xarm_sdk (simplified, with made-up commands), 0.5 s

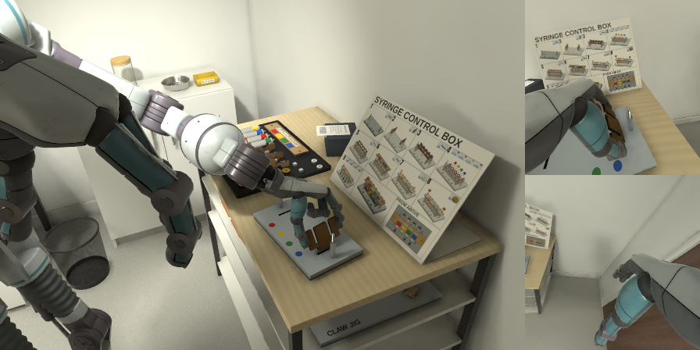R 591 -364 534, 0 0 -100, 100 0 0, 119, tips 21 -14 152, 30 130 154, 6 130 155. L 759 171 72, 30 -24 -92, -77 -63 -9, 57, tips 22 -5 153, 22 -108 155, 9 -55 79. Base. Camera 769 -581 729, -16 82 -54, 99 15 -7
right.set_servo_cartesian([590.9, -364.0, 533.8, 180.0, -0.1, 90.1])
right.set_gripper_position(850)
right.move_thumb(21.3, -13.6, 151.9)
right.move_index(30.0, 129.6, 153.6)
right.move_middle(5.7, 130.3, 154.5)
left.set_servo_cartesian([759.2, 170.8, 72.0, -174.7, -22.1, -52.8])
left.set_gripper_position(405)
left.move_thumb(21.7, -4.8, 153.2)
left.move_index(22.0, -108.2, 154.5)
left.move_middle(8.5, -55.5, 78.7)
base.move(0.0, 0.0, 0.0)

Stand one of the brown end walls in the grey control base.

right.set_servo_cartesian([590.8, -363.9, 534.0, 180.0, -0.1, 90.1])
left.set_servo_cartesian([758.3, 172.0, 62.6, -174.9, -23.7, -52.7])
left.set_gripper_position(297)
left.move_thumb(22.6, -38.7, 150.2)
left.move_index(25.3, -73.4, 150.5)
